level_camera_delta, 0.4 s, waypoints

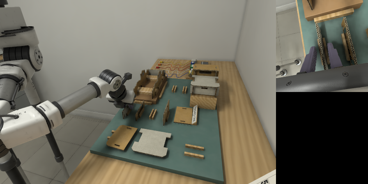R -76 430 676, 17 83 53, 95 1 -33, 26. Base. Camera 481, -3 47 88, 100 7 0

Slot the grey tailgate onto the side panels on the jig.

R500501500500500500474 B500500500
